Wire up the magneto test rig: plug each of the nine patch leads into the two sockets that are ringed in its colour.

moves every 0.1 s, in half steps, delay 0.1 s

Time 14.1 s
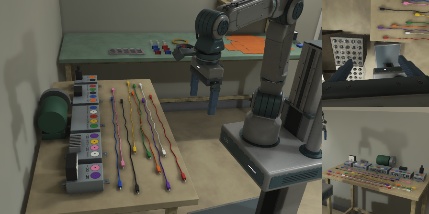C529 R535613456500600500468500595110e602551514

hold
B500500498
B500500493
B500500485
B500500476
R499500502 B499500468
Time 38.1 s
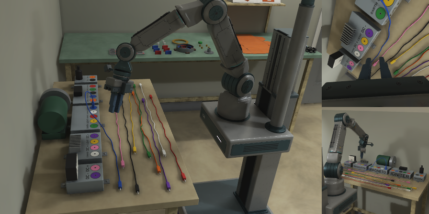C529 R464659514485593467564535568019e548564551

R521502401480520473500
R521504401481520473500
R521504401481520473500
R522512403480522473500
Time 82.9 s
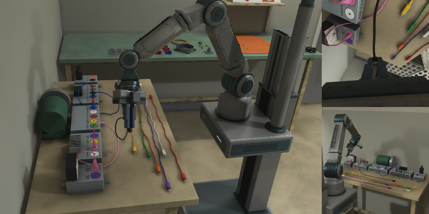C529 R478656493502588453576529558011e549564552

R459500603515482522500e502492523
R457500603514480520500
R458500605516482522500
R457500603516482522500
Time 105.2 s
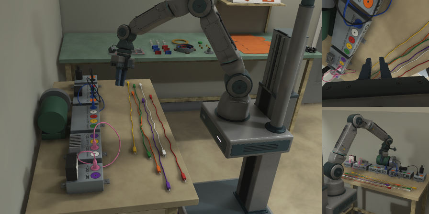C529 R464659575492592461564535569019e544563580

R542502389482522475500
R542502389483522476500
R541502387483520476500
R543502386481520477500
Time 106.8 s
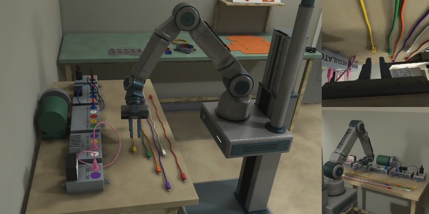C529 R484686518509564424599500512019e528575570

hold
R499504498
R498518488
R496530478499500498500
R499536473
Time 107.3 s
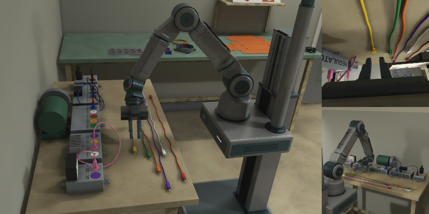C529 R484688516509564424599500512019e526578569

R501532474
R502524482
R500516489
R502510493
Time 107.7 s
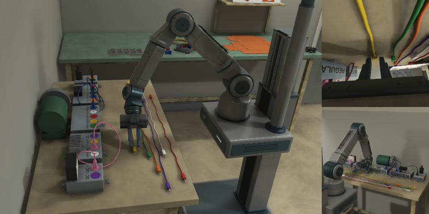C529 R484694512510564424599499512019e522581567

R500508496
hold
R500504500
R500504500500500500481
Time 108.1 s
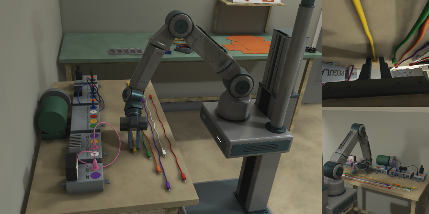C529 R484695511510564424599499512019e522582567

hold
hold
hold
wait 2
R501496504506494504500
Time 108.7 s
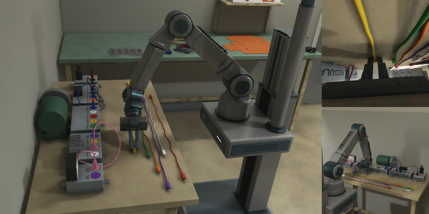C529 R484695511509564423599500512011e521582567

R501486508510488511500
R499468515516482520500
R499454522517480524500
R498444524518478525500
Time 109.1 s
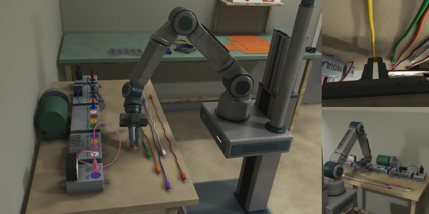C529 R484690514509572431597510524011e528576565

R498442524518476525500
R498442524520476525500
R498440522520476525500
R497440520518476525500
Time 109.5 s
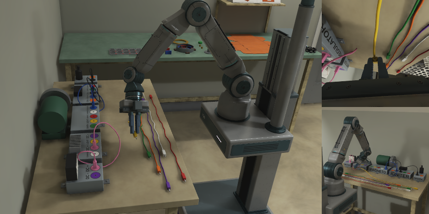C529 R483678519506582443588523541011e540567564

R497440520518476525500
R495442521518478525500
R491442522520478525500
R482446526520478525500
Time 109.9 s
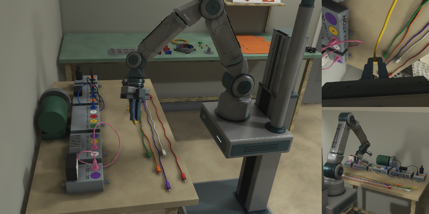C529 R482665523499589454575531559011e551560564

R472452527520476525500
R464464528518476525500
R456472531518476525500
R450484531518478525500
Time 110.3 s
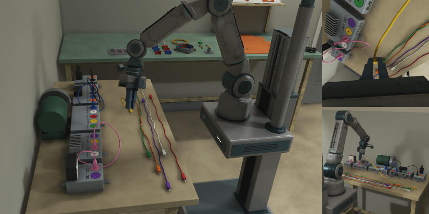C529 R475657529489593465557534574011e556558565

R445492529519478527500
R444498527519476527500
R444498527520476525500
R443498530520478525500
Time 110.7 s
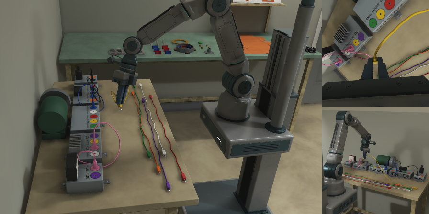C529 R463656535477594475537532587011e553559564

R442500528518478525500
R444502527519478527500
R444506527519476527500
R446514526519476527500
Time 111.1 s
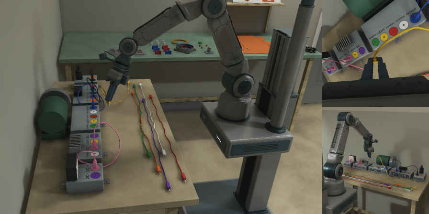C529 R452656540463591482517525595011e550561564

R449524523518478525500
R456534518518478525500
R462544514518478525500
R472552510519476527500
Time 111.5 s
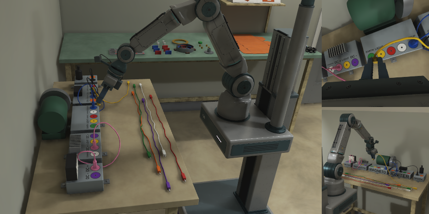C529 R442663544449585487497514599011e544564564

R481554505518478525500
R489548500516482522500
R493540498512486515500
R496528500505492509500
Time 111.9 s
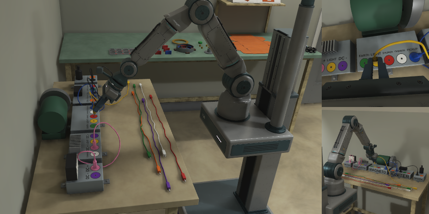C529 R439673545439578488482501598011e538568564

R496518501
hold
hold
hold
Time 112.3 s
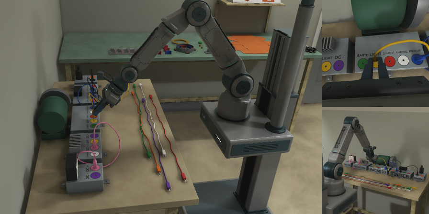C529 R438676545438577488481500598011e537569565

R501500502
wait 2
R498504501503500501500
R498508501
R500512500
R500512500
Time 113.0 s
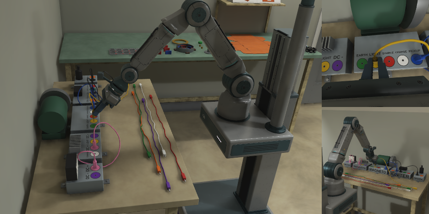C529 R438677545437577489481499598011e536569564

R500512500
R500512500
R501512502
R501516502
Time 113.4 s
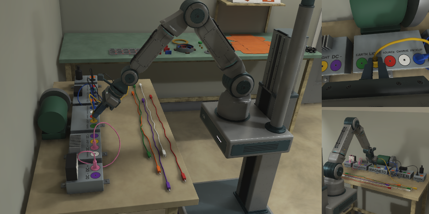C529 R438678545437577488481499598011e535570564

R501518502
R501518502
R501522502
R501526502
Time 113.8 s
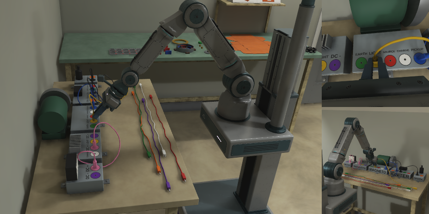C529 R438680545436576488481499598011e534571564

R501530502
R501528502
R501532502
R501536502
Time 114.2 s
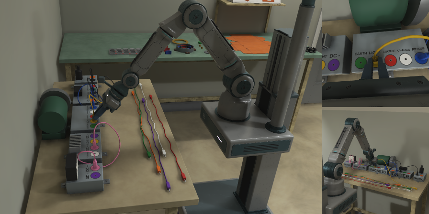C529 R438681545435575488481499598011e533571564

R498504501501500497500
R498504501500500494500
hold
hold
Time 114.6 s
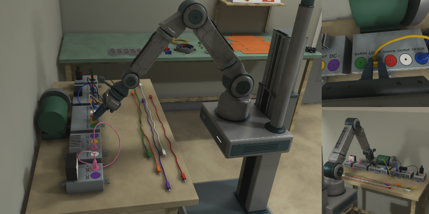C529 R438681545436576488481500598011e534571564

hold
hold
R501500502501500497500
R501496502
hold
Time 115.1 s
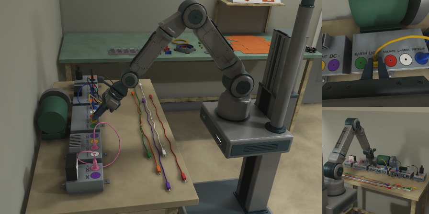C529 R438681545437577488481500598011e534571564

hold
R500498500
hold
hold
hold
R500500500
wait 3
R500500500500500500510
R500500500500500500508
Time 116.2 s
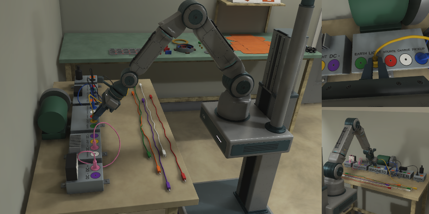C529 R438681545437577488481500598011e534571564

hold
hold
hold
R508492504503496497500
R519478506510492492500
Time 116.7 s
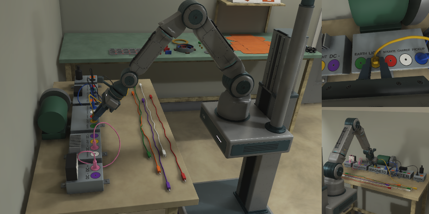C529 R438680545438577488480499598019e534571564

R535454508517486487500
R551432507524480483500
R558418519527478480500
R556412531527478480500
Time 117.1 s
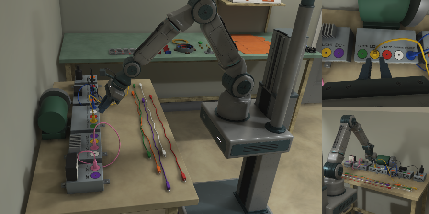C529 R448668547448585493467487594019e546563562

R547430557527478480500
R534458588528476479500
R523484609528478479500
R517496615527478480500
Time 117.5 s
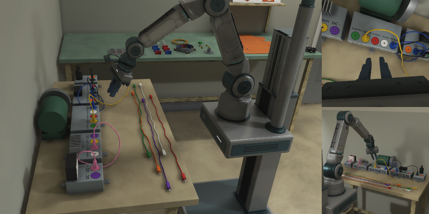C529 R455658563461592503450476583019e553558568

R515500616527478480500
R513502617527478480500
R512504615527478480500
R514504614527476481500
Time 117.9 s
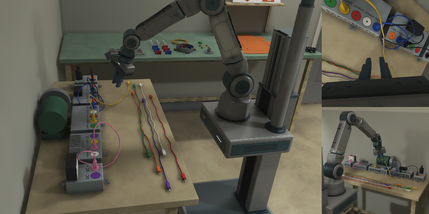C529 R458658587473595515434470569019e551559573

R515502616529476481500
R515502616528478479500
R512502615527478480500
R512504615527478481500
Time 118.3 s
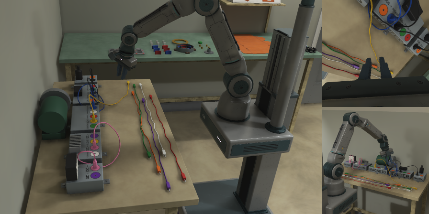C529 R461659611482594530419469550019e547561578

R515502616527478481500
R514502614527478481500
R514504614527478481500
R512504615529478481500
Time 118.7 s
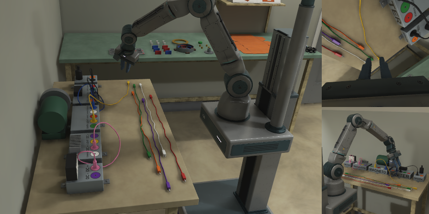C529 R464659635489589545409473530019e543564582

R513518610528478479500
R511538605527478480500
R507564583527476481500
R502586559527476481500
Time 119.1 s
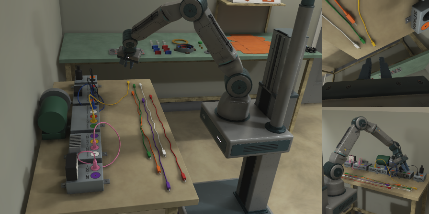C529 R466667656492580560402483510019e534570586

R499590532527476481500
R498582518527478481500
R499558509526480484500
R500538504520484486500e457550446
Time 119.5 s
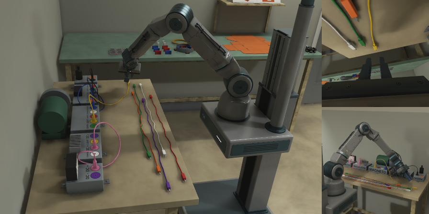C529 R466683661492568573400496492019e520583578

R499520503512490491500
hold
hold
hold
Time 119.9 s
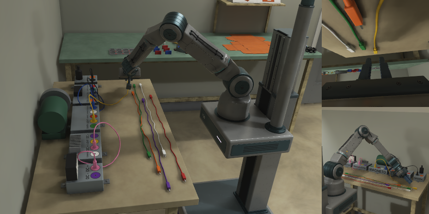C529 R466686662491565576401500488019e517587573

R499502503
R497518520502502499500
R493532539502504499500
R492538541
R497532531
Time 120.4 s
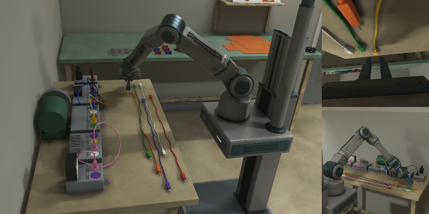C529 R465690667492564577401501490019e513593577

R498524518
R498516511
R498510507
R501508504
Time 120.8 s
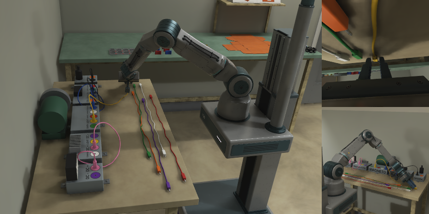C529 R464695671492564576401500490019e511596579

R501506502
R500504500
R500504500
R500504500500500500481
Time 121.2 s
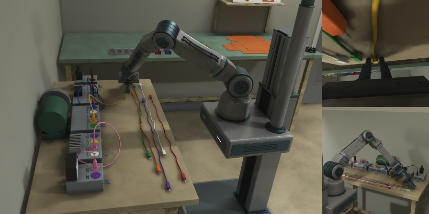C529 R464695671492564577401500490019e510597579

hold
hold
hold
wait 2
R502490495495504504500
